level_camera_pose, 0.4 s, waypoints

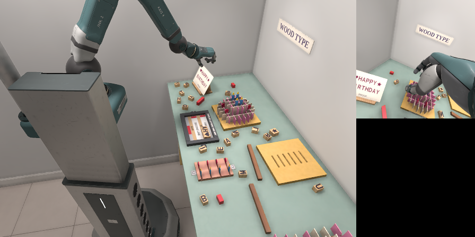R 115 538 1022, 14 89 43, 97 -21 12, 25, tips 15 19 124, 15 75 125, 7 43 74. Base. Camera 824, -4 66 75, 100 5 0
R529635505514589543597479512025t500500500i500500500m500500500 B500500500

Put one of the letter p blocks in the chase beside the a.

R551640521514577562599491488025
